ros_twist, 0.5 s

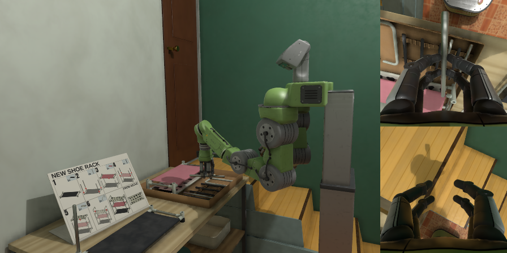R 332 -672 893, 26 -49 -83, -88 -47 0, 40, tips 18 -28 147, 18 28 147, -18 28 147, -18 -28 147. L 485 -46 915, -1 -13 -99, -18 98 -12, 7, tips 18 12 146, 18 -11 146, -18 -11 146, -18 12 146. Base. Camera -138 1233 1373, 49 -86 -14, -87 -49 -3

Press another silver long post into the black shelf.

right_twist: {linear: {x: 0.000, y: 0.000, z: 0.000}, angular: {x: 0.00, y: 0.00, z: 0.00}}
right_gripper: {position: 0.041}
right_thumb: {thumb_x: 0.000, thumb_y: 0.000, thumb_z: 0.000}
right_index: {index_x: 0.000, index_y: 0.000, index_z: 0.000}
right_middle: {middle_x: 0.000, middle_y: 0.000, middle_z: 0.000}
right_ring: {ring_x: 0.000, ring_y: 0.000, ring_z: 0.000}
left_twist: {linear: {x: 0.071, y: 0.068, z: 0.000}, angular: {x: -0.41, y: 0.07, z: 0.58}}
left_gripper: {position: 0.000}
left_thumb: {thumb_x: 0.000, thumb_y: 0.000, thumb_z: 0.000}
left_index: {index_x: 0.000, index_y: 0.000, index_z: 0.000}
left_middle: {middle_x: 0.000, middle_y: 0.000, middle_z: 0.000}
left_ring: {ring_x: 0.000, ring_y: 0.000, ring_z: 0.000}
cmd_vel: {linear: {x: 0.000, y: 0.000}, angular: {z: 0.000}}
